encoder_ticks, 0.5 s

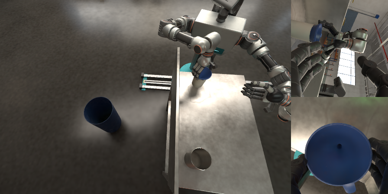R joints 116 12 -89 73 -68 93 -80, 533 30 618, 9 15 -98, 81 -59 -2, 107, tips 0 -66 145, 23 57 147, 0 59 147, -23 53 147. L joints 78 51 -57 66 -19 86 -61, 601 280 715, -9 -100 0, 19 -2 98, 64, tips 0 42 145, 23 -40 147, 0 -40 146, -23 -40 147. Torso joints 422. Base. Camera 1185 -12 1368, -38 -26 -89, -47 88 -6
3368,2184,1033,2878,1276,3104,1140,107,0,-66,145,23,57,147,0,59,147,-23,53,147,2936,2629,1395,2793,1835,3023,1350,64,0,42,145,23,-40,147,0,-40,146,-23,-40,147,422,0,0,2048

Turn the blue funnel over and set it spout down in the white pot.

3379,2179,1038,2862,1283,3118,1133,124,0,-75,144,23,69,147,0,68,147,-23,67,147,2936,2630,1395,2794,1835,3023,1350,65,0,42,145,23,-39,147,0,-41,146,-23,-40,147,422,0,0,2048
